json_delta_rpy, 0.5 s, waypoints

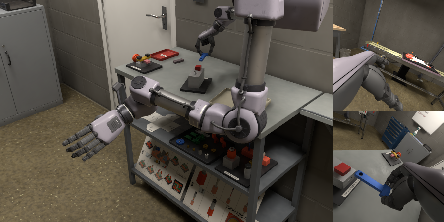R 481 -570 115, 1 3 -100, 99 14 1, 28, tips 15 24 124, 22 67 125, 5 67 125, -12 43 56, -28 40 51. L 492 391 176, 81 27 -51, 24 -96 -12, 96, tips 15 12 123, 26 -105 124, 5 -106 125, -16 -106 122, -40 -102 103. Base. Camera -154 1020 734, 42 -76 -49, -89 -46 -4

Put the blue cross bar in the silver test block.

{"right": {"position": {"x": -0.3, "y": 7.0, "z": -56.2}, "rotation": {"roll": -0.5, "pitch": 0.2, "yaw": -0.3}, "grip": 0.13, "thumb": {"thumb_x": 5.2, "thumb_y": 39.2, "thumb_z": -17.0}, "index": {"index_x": -2.0, "index_y": -21.9, "index_z": -7.9}, "middle": {"middle_x": 0.0, "middle_y": -19.9, "middle_z": -8.4}, "ring": {"ring_x": 0.1, "ring_y": 0.0, "ring_z": -0.1}, "little": {"little_x": 0.2, "little_y": 0.1, "little_z": 0.0}}, "left": {"position": {"x": -0.2, "y": 0.4, "z": 0.0}, "rotation": {"roll": 0.0, "pitch": 0.0, "yaw": -0.1}}, "base": {"forward": 0.1, "left": 0.1, "turn_left": 0.0}}
